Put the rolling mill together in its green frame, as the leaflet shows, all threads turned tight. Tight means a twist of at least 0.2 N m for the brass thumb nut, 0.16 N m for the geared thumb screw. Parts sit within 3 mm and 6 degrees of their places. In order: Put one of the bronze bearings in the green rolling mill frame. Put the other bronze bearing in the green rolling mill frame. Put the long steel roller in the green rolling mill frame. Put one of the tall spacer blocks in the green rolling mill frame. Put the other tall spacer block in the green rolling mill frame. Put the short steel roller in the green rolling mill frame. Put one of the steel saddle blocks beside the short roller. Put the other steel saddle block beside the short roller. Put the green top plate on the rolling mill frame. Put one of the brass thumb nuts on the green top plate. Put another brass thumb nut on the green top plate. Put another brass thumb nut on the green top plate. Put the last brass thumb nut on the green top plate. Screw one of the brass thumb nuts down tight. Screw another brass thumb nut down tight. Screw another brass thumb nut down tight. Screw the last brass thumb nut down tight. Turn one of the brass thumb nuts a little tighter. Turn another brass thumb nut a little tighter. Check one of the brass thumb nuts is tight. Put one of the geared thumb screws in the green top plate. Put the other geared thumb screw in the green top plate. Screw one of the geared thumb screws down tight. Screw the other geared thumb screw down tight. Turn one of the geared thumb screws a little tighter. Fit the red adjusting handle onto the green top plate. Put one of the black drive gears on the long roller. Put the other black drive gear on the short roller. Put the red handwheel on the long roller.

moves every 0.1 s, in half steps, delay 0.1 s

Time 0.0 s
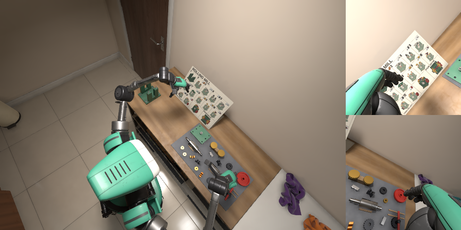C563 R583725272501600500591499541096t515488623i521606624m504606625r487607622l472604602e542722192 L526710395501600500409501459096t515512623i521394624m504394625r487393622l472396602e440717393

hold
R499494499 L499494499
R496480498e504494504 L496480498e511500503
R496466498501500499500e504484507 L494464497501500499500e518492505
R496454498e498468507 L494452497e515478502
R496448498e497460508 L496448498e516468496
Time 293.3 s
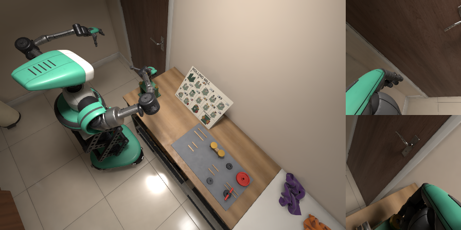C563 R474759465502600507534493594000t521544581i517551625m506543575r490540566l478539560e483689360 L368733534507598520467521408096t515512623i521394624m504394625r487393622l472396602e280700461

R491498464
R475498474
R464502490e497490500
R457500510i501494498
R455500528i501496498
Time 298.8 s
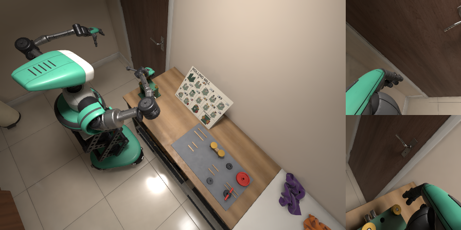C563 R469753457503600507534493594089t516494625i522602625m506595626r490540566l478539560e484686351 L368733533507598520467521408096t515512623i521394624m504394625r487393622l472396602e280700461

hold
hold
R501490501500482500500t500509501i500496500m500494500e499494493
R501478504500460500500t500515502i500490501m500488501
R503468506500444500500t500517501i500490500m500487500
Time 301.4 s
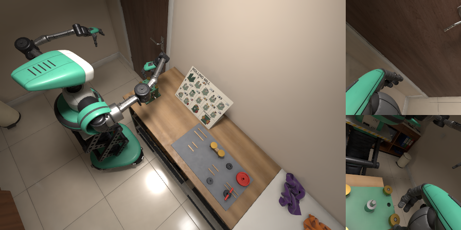C563 R471753463493600500400493499032t515523625i524570625m506570626r490540566l479539560e470709390 L368733533507598520467521408096t515512623i521394624m504394625r487393622l472396602e280700461

R500530500
R500526500
R500514500
hold
hold
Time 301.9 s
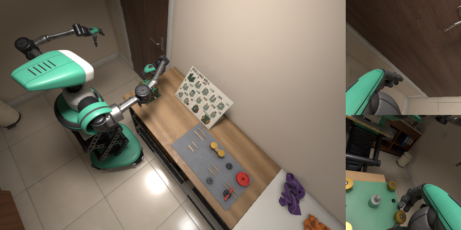C563 R471759463493600500400493499032t515523625i524570625m506570626r490540566l479539560e470712391 L368733533507598520467521408096t515512623i521394624m504394625r487393622l472396602e280700461

Rt500504500i500498500m500497500
R500500500t500506500i500496500m500495500
Ri500496500m500494500
Rt500505500i500496500m500494500
Rt500500499i500496500m500494500
Ri500496500m500494499
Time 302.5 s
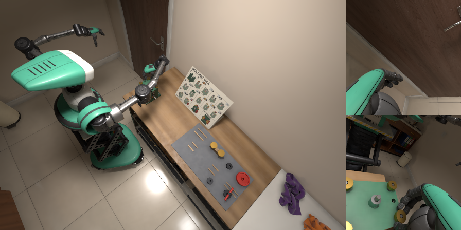C563 R471760463493600500400493500021t515528625i524565625m506563626r490540566l479539560e470712391 L368733533507598520467521408096t515512623i521394624m504394625r487393622l472396602e280700461

Ri500496500m500500499
Ri500495500
Rt501507499i499498499m500496498r500500499
Rt502518496i499493498m499490497r500500497l500500498
Rt502523493i498491496m499488495l500500497
Rt502521493i498490496r500500497
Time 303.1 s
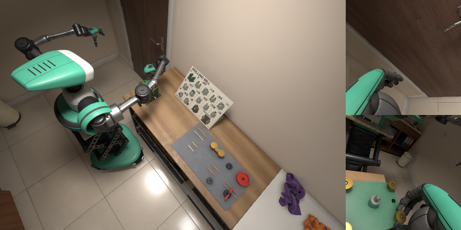C563 R471760463493600500400493499018t515529624i524562625m506561625r490540565l479539559e470712391 L368733533507598520467521408096t515512623i521394624m504394625r487393622l472396602e280700461

Rt502521493i498489496m500488495r500500497l501500497
Rt503524492i498488496m500486495r500500497
Rt503527490i498486496m500485494r500500497l501501498
R500498500500502500500t502521493i498490497m500488495r500500497l500500498
R506500500500510500500l500500498
R511500498500518500500r500501497l500500498
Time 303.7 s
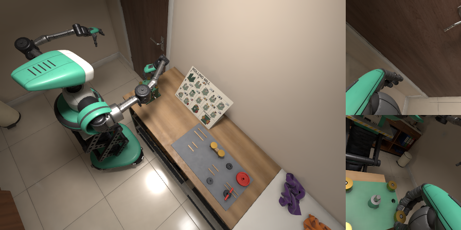C563 R471760463493600500400493500017t515529624i524561625m507560626r490540560l479540554e470712390 L368733533507598520467521408096t515512623i521394624m504394625r487393622l472396602e280700461

R516500496500524500500t502522493i498488496m499487494l500501498
R519502496500524500500t504524491i498486495m498484492e524494470
R516502496500524500500t505526490i497484494m498481491r499501499l500501499
R513500496500526500500i496482494m498478490l500501499
R506500497500526500500i496482493r500502499
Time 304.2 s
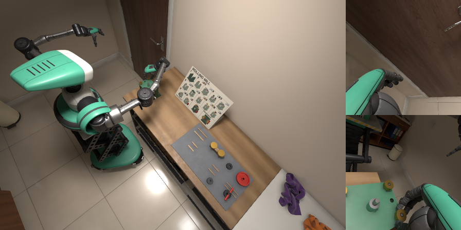C563 R472760463493600502402493518016t514532623i525563626m506563626r490541557l478541552e475712384 L367733533507598520467522408096t515512623i521394624m504394625r487393622l472396602e280699461

R500500500499524499500i497481493m501480490l500501499
R493498501500524500500
R486498502500524500500
R484498504500524500500t503528489i496484494m498484492
R481498504500522500500
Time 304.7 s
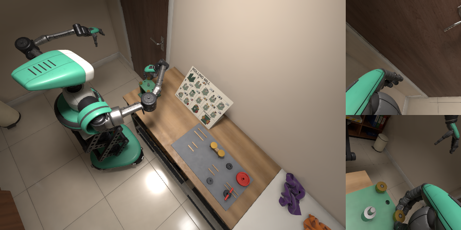C563 R471759464494600503408493539017t515529624i525561625m509559625r490543556l478542551e480712375 L368733534507598520467521408096t515512623i521394624m504394625r487393622l472396602e281699461

R484498504501522501500t504532488i497488495m496487493
R487498504501522501500e511492476
R493498501501522501500t508533488i497490496
R499500499501522501500
R503500494501524501500
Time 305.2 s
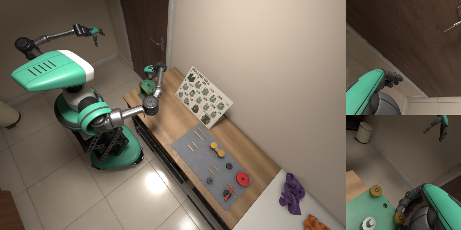C563 R470759464495600504417494556015t511527624i524558624m505557624r490543556l478542551e483710369 L368733533507598520467522408096t515512623i521394624m504394625r487393622l472396602e280699461

R506500492501526501500t511532488i498489495
R506500492501536501500
R504500493500548500500t513530488i497486495m500485493e513478458
R503500494500556500500e510466458
R502500496500558500500t514527489i496483494
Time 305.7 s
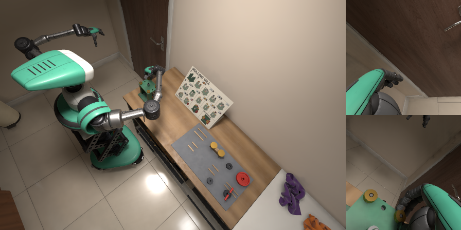C563 R471760463497600506439493579014t509532623i525562625m505559625r490543556l478542551e486708360 L368733534507598520467521408096t515512623i521394624m504394625r487393622l472396602e280700461

R500500494500556500500
R500500494500556500500i496481492m501485492e496444481
R497500494500556500500
R497500494500556500500
R496500493500556500500t515527489
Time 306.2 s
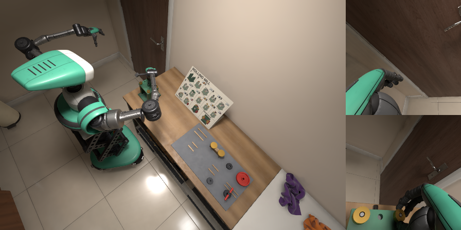C563 R472760463500600508484492598013t510532623i526562625m506559625r490543556l478542551e486695354 L368733534507598520467521408096t515512623i521394624m504394625r487393622l472396602e280699461

R497500491497558500500
R496500493497558500500e484464521
R496500493499558499500t519526489i494481492m499482491e485474525
R490498495501556499500i494478491m499489494e485482531
R487496498501552499500i494475490m500497499
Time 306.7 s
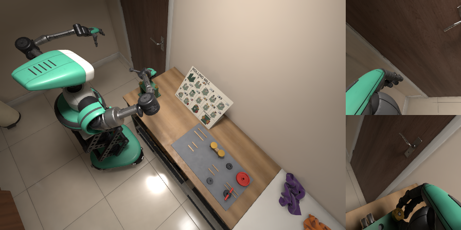C563 R472760462503600507534493594006t510536622i526564626m505550621r490543556l478542551e482685358 L368733534507598520467521408096t515512623i521394624m504394625r487393622l472396602e281699461

R484496501500534500500t516520491i496477491m500498500
R484496504
hold
hold
R489496502t510515495i497483494m500499499
R491496503t504505499i499494499
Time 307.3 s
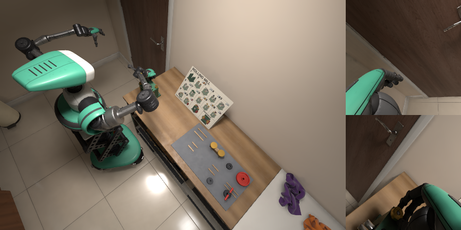C563 R473760461505600506557492582004t512536622i524564626m505547620r490543556l478542551e481684362 L368733533507598520467521408096t515512623i521394624m504394625r487393622l472396602e281700461

R494496503t500499500i500501500m500501500
R497498500t501499500i500501500
R497498500t501499500i500502500m500503501
Rt501498500i500502500m500503501
Rt502494500i500505499m500510501r500499502l500499501
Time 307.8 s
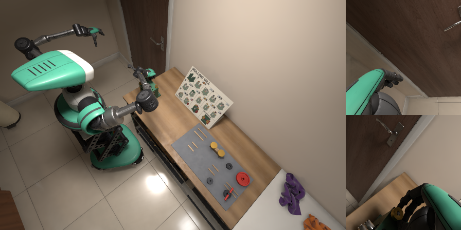C563 R472759462505600506556492582008t511534623i524567626m505548620r490543556l478542551e481684361 L368733533507598520467521408096t515512623i521394624m504394625r487393622l472396602e280700461

Rt503489501i500507499m500519503r500497503
Rt503492502i500504500m501523504r500498506l501498505
Ri500499500m501514503r500499504l501499504
Rt501498501m501504502r500500503l501499506
R500500500r500500502
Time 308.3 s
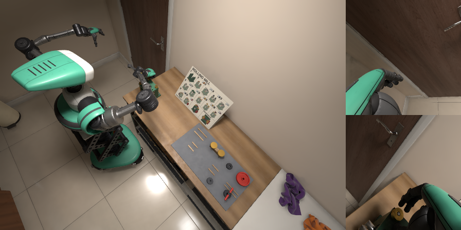C563 R472759462505600506556492582032t514525624i524572626m506571624r490540561l479540555e481684362 L368733533507598520467521408096t515512623i521394624m504394625r487393622l472396602e280700461

R497502503t501497500i500499500r500500502l500499503
R494502505r500500502l500500502
R494502505t502498500r500500502
R494502505r500500502
Rt502499501
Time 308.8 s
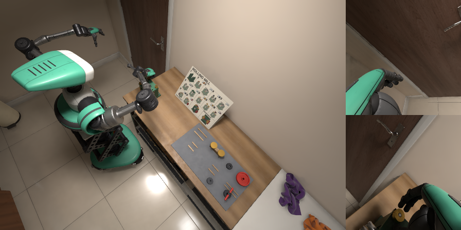C563 R471759463505600506556492582032t514523624i524570625m506570625r490540564l479539559e480684363 L368733533507598520467522408096t515512623i521394624m504394625r487393622l472396602e280700461

R500500503503502500500
hold
R500502500500500500500
hold
Rt502500500
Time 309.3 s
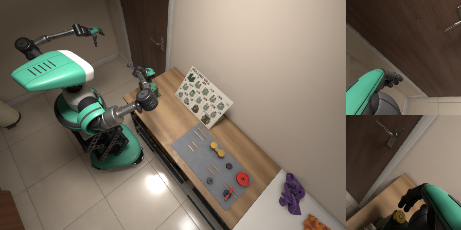C563 R471759463505600507557491582033t515522625i524570625m506570625r490540566l479539560e480684363 L368733533507598520467522408096t515512623i521394624m504394625r487393622l472396602e280700461

Rt501504500i500497500m500497500
R500504500t501506500i500495500m500495500
R503506500t500507500i500495500m500495500
Rt501507499i500495500m500495500
Rt501508499i500495500m500495500
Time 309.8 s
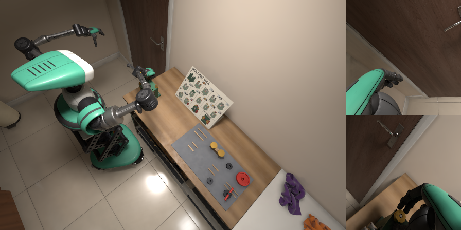C563 R471759463505600507557492582026t514525625i524566625m506566625r490540566l479539560e480684363 L368733533507598520467522408096t515512623i521394624m504394625r487393622l472396602e280700461

Ri500499500m500495500
Rt501501500m500495500
R500506500t502508498i499495499m500497499
R499506496t503520494i498489497m500492496r500501498l500500498
R495506491t504531488i498484494m499487493r500500497
R492506488t504530488i497483494m499485493l501500497
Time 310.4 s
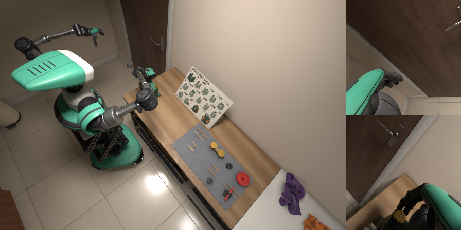C563 R471759463505600507557492582018t514529624i524563626m506561626r490540565l479539559e481684363 L368733533507598520467522408096t515512623i521394624m504394625r487393622l472396602e280700461

R491506487i497482493m500485492r500500497
Rt504526490m500484492r500500497l501501498
R493504490t504525490i497480492m500482491l500500498
Rr499500497l500500498
hold
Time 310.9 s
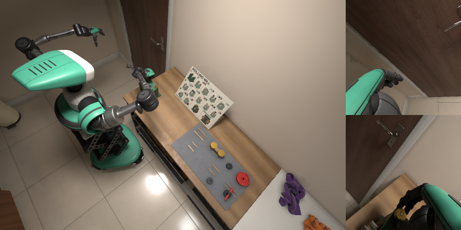C563 R471759462505600508557491582016t515534623i525565626m506563626r491540560l479540555e481684362 L368733534507598520467521408096t515512623i521394624m504394625r487393622l472396602e280700461

Rt503524490r500501497l500501498
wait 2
R496504496r499501499l500501498
R499504499499502501500
R499502501499514501500e491494519
R500502503500530500500i496480493r500501499
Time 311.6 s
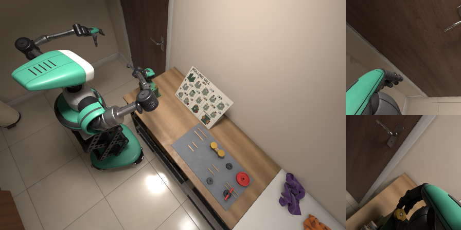C563 R471759462505600507558491581016t515533623i525564625m507563625r490542557l478541551e481685362 L368733533507598520467521408096t515512623i521394624m504394625r487393622l472396602e280700461

R499504501499540499500
R500504500499546499500t506526490i496483494r500501499
R500504497499548501500
R499504496500546500500t511527489e479496539
R500504494500530500500
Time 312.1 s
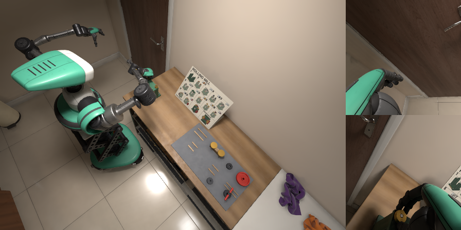C563 R471759463507600505582492557015t509532623i525561625m507563625r490543556l478542551e477684371 L368733533507598520467521408096t515512623i521394624m504394625r487393622l472396602e280700461

hold
Rt513527490i496484494
R499502499
R497502500499502499500t514527489i495483493
R497502503499512499500
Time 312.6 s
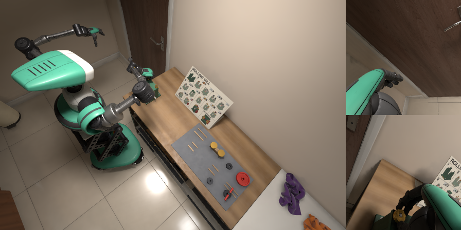C563 R471759462507600504588492546014t510533623i526562625m507560625r490543556l478542551e475683374 L368733533507598520467521408096t515512623i521394624m504394625r487393622l472396602e280700461

R496502507500524500500
R494502508500532500500
R494502511500532500500t517527489
R493502510500520500500
R494502508t521528489
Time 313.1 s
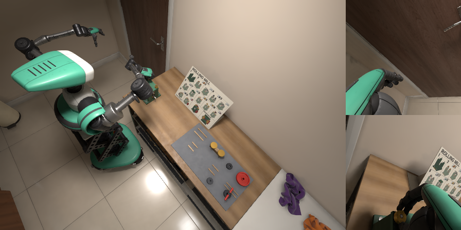C563 R471760463508600502596492526013t506533623i524561625m507561625r490543556l478542551e472684380 L368733533507598520467522408096t515512623i521394624m504394625r487393622l472396602e281700461

hold
Rt523528488
Rt522528488
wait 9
Rt510486501i500506499m501506499
Rt510483501
Rt510481501i499506500m501506499
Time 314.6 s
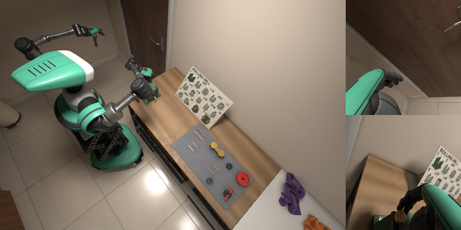C563 R471760463508600502596492525020t508529622i524563624m507564624r490543556l478542551e471685381 L368732533507598520467522408096t515512623i521394624m504394625r487393622l472396602e280700461

Rt508484500i500508500m502506499
Rt505487500i501506500m502507499
Rt506500501i501503500m500505500
Rt508508501i499500501m497501502
Rt508510501i498499501
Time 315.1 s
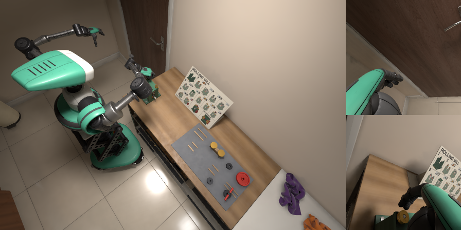C563 R470760464508600502597492525046t521511624i524572624m509573623r490543556l478542551e471685382 L368733533507598520467521408096t515512623i521394624m504394625r487393622l472396602e280700461

Rt506507500i498500501m497498501
Rm498499500
Ri499500500m498499500
hold
R501498499500494500500
R504498496501466501500e518490467
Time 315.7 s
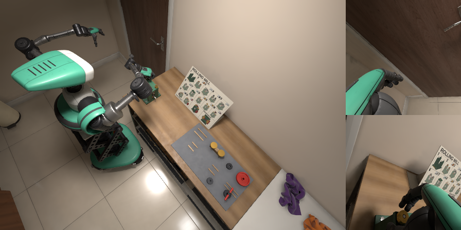C563 R470760464508600502597492525036t528520624i522571625m504571625r490543556l478542551e471685382 L368733533507598520467521408096t515512623i521394624m504394625r487393622l472396602e280700461

R506496492501434501500
R505496490500420500500
R503498494500416500500e537502425
R501500499500416500500
R503500497500416500500t493499501e526512437
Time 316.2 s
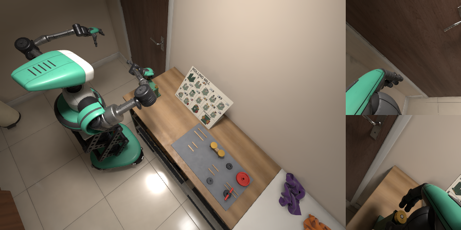C563 R471759463506600506570492571035t533522624i521571625m504571625r490543556l478542551e479684368 L368733533507598520467522408096t515512623i521394624m504394625r487393622l472396602e280700461

R502502496501420501500
R503502497501426501500t496497501
R504502499501446501500t501496501e509512481
Rt502495501
Rt502495501
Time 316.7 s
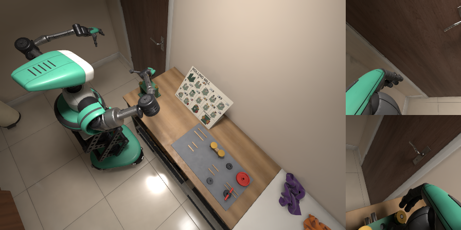C563 R471759463501600508511492599035t527521624i521571625m504571625r490543556l478542551e483687356 L368733533507598520467522408096t515512623i521394624m504394625r487393622l472396602e280700461

Rt502496500
Rt499497500i500499500m500499500
Rt492501500i501494501m499494501
Rt488510500i500487497m500488496
Rt485515500i500487496m500488495
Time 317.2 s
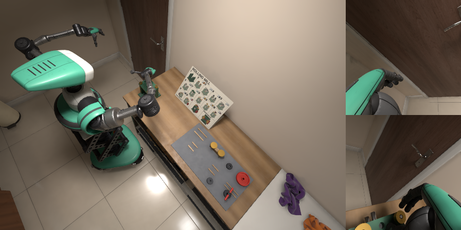C563 R471759463501600508509492599035t528519625i522570625m504569625r490543556l478542551e483687356 L368733533507598520467521408096t515512623i521394624m504394625r487393622l472396602e280700461

Rt486514500i499488496m501488495
Rt490510499i499488496m501489494
Rt494509498i499488495m501489494
Rt500509498
Rt505509499i499490496
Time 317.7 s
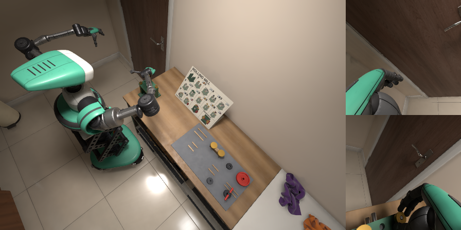C563 R470759464501600508509492599018t514527626i522560623m504560622r490543556l478542551e483687356 L367733533507598520467521408096t515512623i521394624m504394625r487393622l472396602e280700461

Rt509509499i499491497
Rt512509499m500491496
Rt511509498
R502504496500500500500t507508498m501492496
Rt498505499m501494497
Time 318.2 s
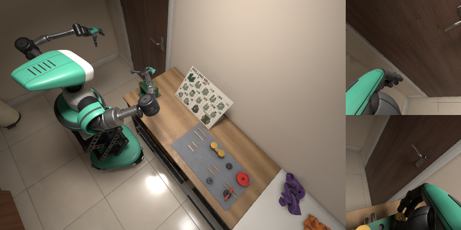C563 R471759464501600508508492599015t525528627i522559623m504558621r490543556l478542551e483687356 L368733534507598520467521408096t515512623i521394624m504394625r487393622l472396602e280700461

Rt494504499i499492497
Rt496502500i500496499m500497499
Rt501500500i500501500m499500500
R503504494t502499500m500501500
Rt501498500i500501500m500501500
Rt501497500i500501500m500501500
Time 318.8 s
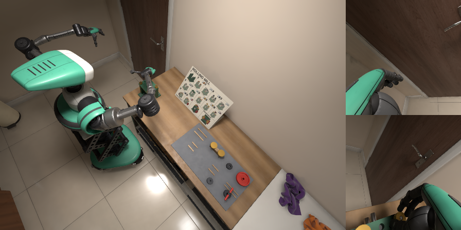C563 R471759464501600508508492599017t525529626i523561623m503560622r490543556l478542551e483687356 L368733533507598520467521408096t515512623i521394624m504394625r487393622l472396602e280700461

Rt500495500i500502500m500502500
Rt495489499i500509501m500510502r500498503l500499501
Rt492490498i500512501m502513503r500498506l501498505
Rt490492498i501509501m502509503r500498506l500499504
Rt490496499i501502501m502502502r500500503l500499503
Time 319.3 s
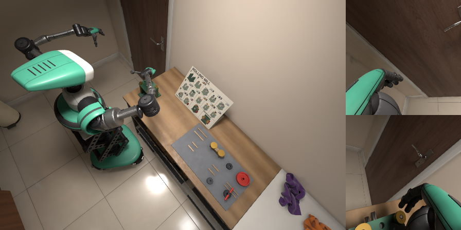C563 R471759463501600508508492599036t520521624i523572625m505571624r490541560l478540554e483687356 L368733533507598520467521408096t515512623i521394624m504394625r487393622l472396602e280700461

Rt492499499i501497501m501498501r500500502l500500502
Rt494501499i500496500r500500502
Rt496502500r500499503l501500502
Rt499502500i500499500r500500502
R500502500t500502501r500500502l500500502
R501504499t501503501l500500502
